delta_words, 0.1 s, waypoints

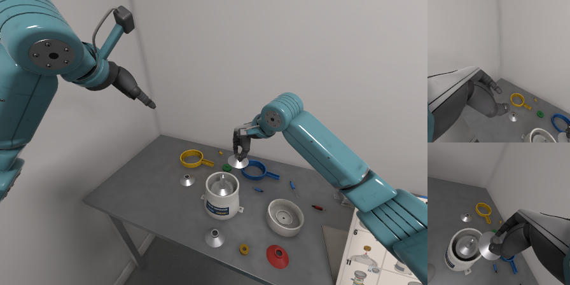R 80 351 433, -13 99 -4, -27 0 96, 10, tips 15 30 124, 15 65 125, 7 45 63. L -160 152 392, 48 79 39, 63 0 -78, 17, tips 15 -25 124, 15 -69 125, 7 -44 74. Base. Head 6 35. Camera 617, 0 57 82, 100 0 0

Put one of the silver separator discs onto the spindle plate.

R left 48 down 48 away 3 ccw 12 close 10t500510497i502489497m500500500 L right 1 up 1 tipaway 0 close 1t500500500i500499500m500500500 B500500500 E501500
